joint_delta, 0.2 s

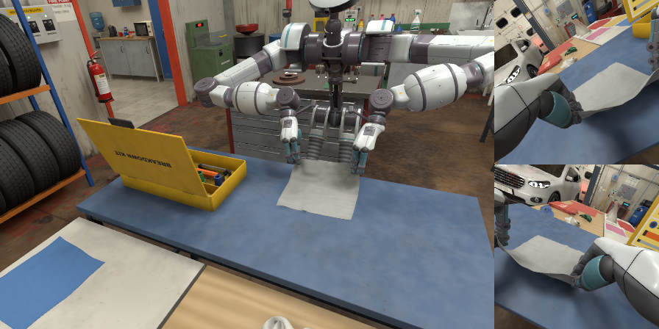R joints 90 46 -82 134 28 -77 90, 591 -11 82, 8 25 -96, 99 5 10, 0, tips 21 51 154, 30 67 155, 6 62 154. L joints 127 67 -122 137 31 -61 89, 593 219 85, 11 -5 -99, -99 3 -11, 0, tips 19 -51 154, 32 -62 155, 6 -63 154. Torso joints 456. Base. Camera 1564 293 668, -76 -41 -51, -44 89 -7

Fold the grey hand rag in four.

R513499513479541514479501t502522491i499485494m501493497 L514491507480546506474500t504480493i498514494m501505498
